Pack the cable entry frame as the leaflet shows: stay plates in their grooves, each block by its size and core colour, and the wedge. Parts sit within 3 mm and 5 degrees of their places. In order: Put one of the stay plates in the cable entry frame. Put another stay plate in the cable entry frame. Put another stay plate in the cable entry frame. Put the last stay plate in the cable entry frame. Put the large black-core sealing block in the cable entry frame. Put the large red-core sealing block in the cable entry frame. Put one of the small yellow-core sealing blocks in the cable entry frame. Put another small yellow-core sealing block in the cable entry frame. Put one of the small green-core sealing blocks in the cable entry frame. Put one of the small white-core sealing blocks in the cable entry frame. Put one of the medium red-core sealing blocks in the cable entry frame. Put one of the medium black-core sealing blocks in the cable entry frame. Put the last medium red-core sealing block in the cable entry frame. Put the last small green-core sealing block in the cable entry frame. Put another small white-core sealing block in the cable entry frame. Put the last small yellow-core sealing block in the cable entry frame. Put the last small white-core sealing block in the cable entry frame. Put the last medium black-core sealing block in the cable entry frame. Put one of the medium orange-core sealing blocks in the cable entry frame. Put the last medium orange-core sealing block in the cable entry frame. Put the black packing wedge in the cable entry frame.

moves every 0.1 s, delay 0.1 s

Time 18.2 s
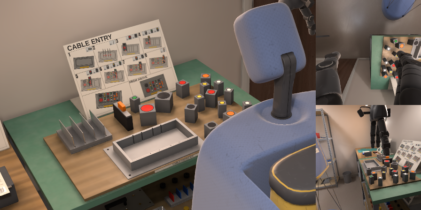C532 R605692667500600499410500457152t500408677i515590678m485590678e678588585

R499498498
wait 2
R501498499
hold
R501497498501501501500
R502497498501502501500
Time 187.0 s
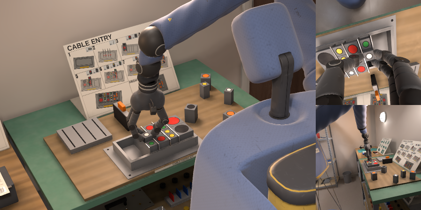C532 R475746610491599506402492480023t500477676i515524679m485520678e580620634

Rt500496500i500503500m500504500
Rt500495500i500504499m500505500
R500499499t500492500m500506500
Rt500492501i500503500m500505501
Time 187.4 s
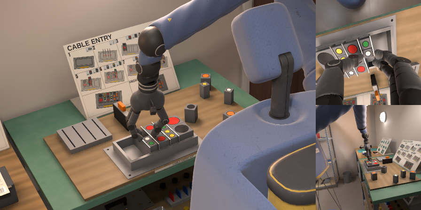C532 R475746610491599506402492480031t500473676i515528678m485525678e580620634

hold
Rt500496501i500501500m500502500
hold
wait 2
R504495506m500501500
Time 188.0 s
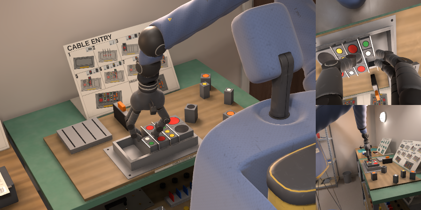C532 R475746610491599506402492480038t500468676i515529678m485529678e580620634

R511491516
R519492529t500501500
R526496540t500502500e534503506
R528499544500500499500e535503505
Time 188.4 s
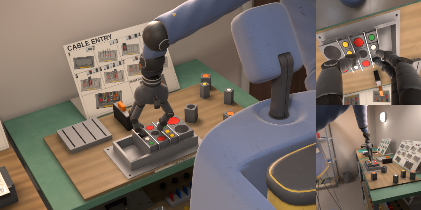C532 R481744620491599506402492480040t500467677i515529678m485529678e591620636

R528499544e533504504
R527499544500500499500e532506504
R528498545e531506504
R528498545500499499500e529506503
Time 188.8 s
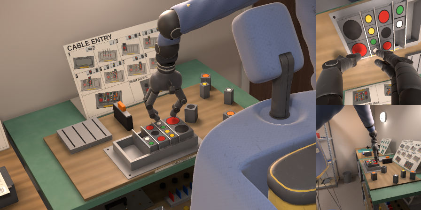C532 R495744643491600505402492480038t500469677i515529678m485529678e606621638

R528498545e526506502
R528499544e524506501
R528498544e521506501
R528498545e519506501
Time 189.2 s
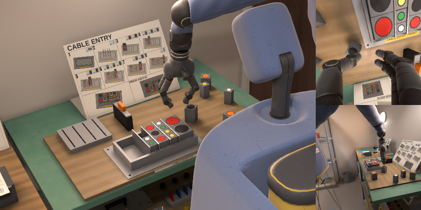C532 R506744660492600504402493479038t500469677i515529678m485529678e617623639

R528498545500500499500e516506501
R529499544e513506501
R528498544e511507502
R527498544
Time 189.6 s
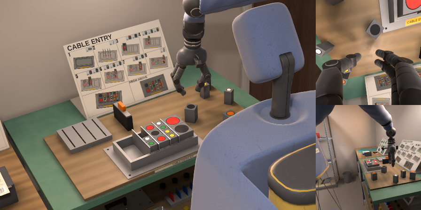C532 R520744683492600503402493479038t500469677i515529678m485529678e623625639

R526499542501499499500e510519507
R522501533e507520508
R516503523e502513505
R507501512
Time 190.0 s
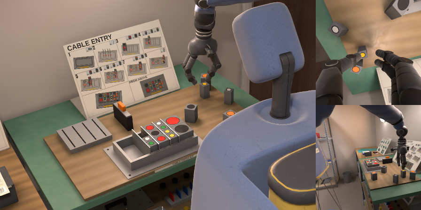C532 R529745698493600503403494478038t500469677i515529678m485529678e627631641

R501499502
hold
hold
hold
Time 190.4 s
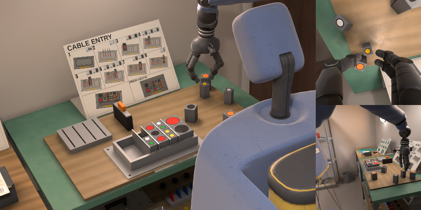C532 R530745700493600504403494478038t500469677i515529678m485529678e627631641

hold
R500508497500499500500
R501516496500497500500
R501516497
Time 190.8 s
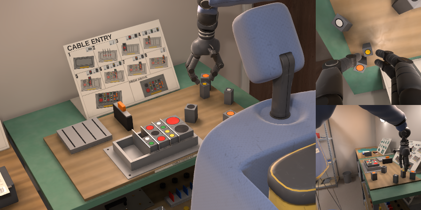C532 R530750699493600503403494476038t500469677i515529678m485529678e627633642

R500510498500499500500
R499504498
hold
hold
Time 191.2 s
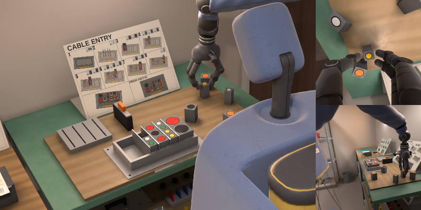C532 R530752699493600503403494475038t500469677i515529678m485529678e627635642

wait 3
R500498499
hold
R500498498
hold
hold
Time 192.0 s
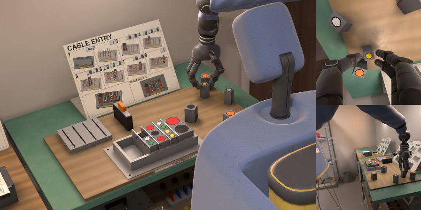C532 R531752699493600503403494475038t500469677i515529678m485529678e628635642

Rt500505500i500496500m500496500
Ri500495500
Rt500506500m500495500
Rt500505500i500495500m500495500
Ri500496500m500496500
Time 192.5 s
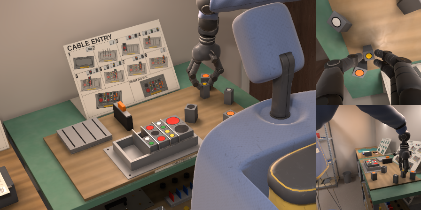C532 R531752699493600503403494475026t500475677i515524678m485524678e628635642

Rt500505498i500496499m500497499
Rt500511495i500492497m500493497
Rt500514494i500490496m500492497
Rt500511496m500494498
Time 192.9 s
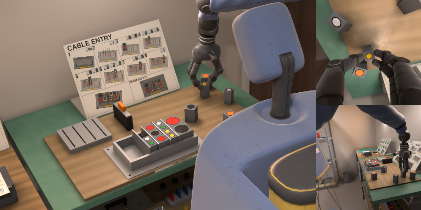C532 R531752699493600503403494475020t500479675i515524678m485519676e628635642

R500496499i500487496
R499493499t500508498m500498500
R498484497m500499500
R497476494e497488496
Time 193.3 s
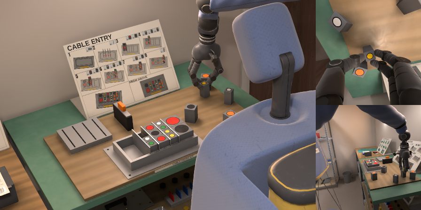C532 R530749699493600503403494475018t500480676i515524678m485516676e628634642

R492467487500500499500t500508497i500490497
R484463478t500506498i500491498m500501501
R476469469501500498500t500505499i500492498m500502501
R472479462501501497500t500504499e482485496
